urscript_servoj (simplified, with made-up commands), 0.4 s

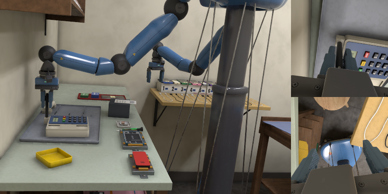R joints -17 28 86 0 -114 17, 567 -65 136, 0 0 -100, 0 -100 0, 94. L joints 70 36 65 0 -101 -94, 268 744 94, 0 0 -100, -39 -92 0, 20. Torso joints 751. Base. Camera -1040 1138 441, 80 -57 -21, -56 -82 8
right: servoj([-0.2987, 0.4948, 1.4960, -0.0001, -1.9910, 0.2986])
right: rq_move(0)
left: servoj([1.2288, 0.6258, 1.1385, -0.0013, -1.7661, -1.6340])
left: rq_move(200)
set_torso([0.751])
set_base([0.000, 0.000, 0.0000])

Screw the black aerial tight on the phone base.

left: servoj([1.2308, 0.6262, 1.1377, 0.0000, -1.7659, -0.7697])
